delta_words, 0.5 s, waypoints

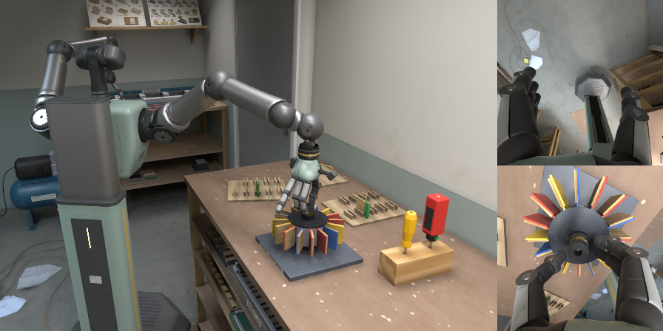R 164 520 1067, -1 100 1, -67 1 -75, 43, tips 0 -31 145, 23 29 146, 0 30 147, -23 102 130. L -723 400 2071, 0 100 1, 99 0 -12, 126, tips 0 76 145, 23 -74 147, 0 -74 147, -23 -74 147. Base. Camera 678, 0 35 94, 100 1 0

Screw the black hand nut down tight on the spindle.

R left 1 up 1 near 2 ccw 17t500499500i500500500m500501500r500500500 L right 0 B500500500
